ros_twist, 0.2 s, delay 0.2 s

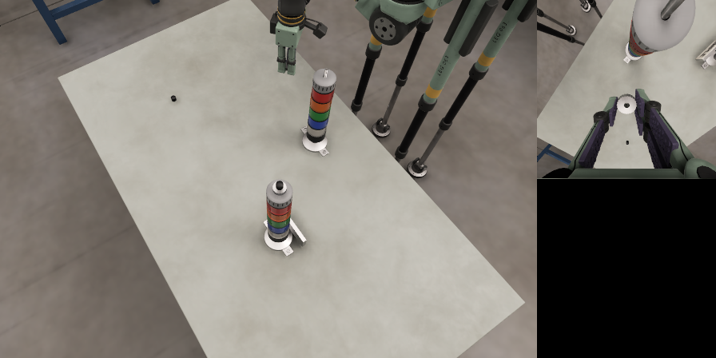R 557 -37 287, 0 0 -100, 77 64 0, 27. Base. Camera 1010 578 1117, -24 -38 -89, -84 55 -1

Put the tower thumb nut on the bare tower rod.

twist: {linear: {x: -0.056, y: 0.156, z: 0.118}, angular: {x: -0.02, y: 0.04, z: 0.02}}
gripper: {position: 0.022}
cmd_vel: {linear: {x: 0.000, y: 0.000}, angular: {z: 0.00}}
